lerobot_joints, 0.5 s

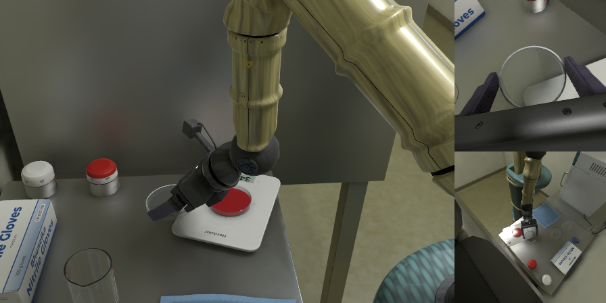R joints 46 50 -7 126 153 45 11, 431 -383 76, 62 -37 -70, -52 -86 -1, 93. Torso joints 777. Camera 376 285 647, -6 -81 -58, -100 7 0
{"j1.pos": 46.3, "j2.pos": 50.1, "j3.pos": -7.4, "j4.pos": 126.1, "j5.pos": 152.8, "j6.pos": 44.6, "j7.pos": 10.5, "grip.pos": 84, "t1.pos": 777.3}

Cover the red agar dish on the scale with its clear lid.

{"j1.pos": 56.6, "j2.pos": 49.9, "j3.pos": -10.7, "j4.pos": 129.9, "j5.pos": 147.4, "j6.pos": 47.4, "j7.pos": 11.0, "grip.pos": 82, "t1.pos": 777.2}
